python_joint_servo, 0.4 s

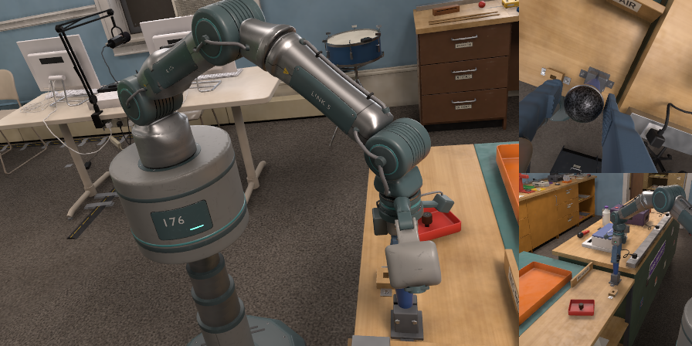R joints -36 60 63 0 57 143, 604 417 158, -1 0 -100, 96 -29 0, 66. Torso joints 302. Camera 1228 185 751, -88 3 -47, 14 97 -19
arm.servo_j([-0.629, 1.038, 1.106, 0.000, 1.000, 2.495])
arm.gripper.move(0.066)
torso.move(0.302)

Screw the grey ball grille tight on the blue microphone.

arm.servo_j([-0.660, 1.067, 1.043, 0.007, 1.027, 1.620])
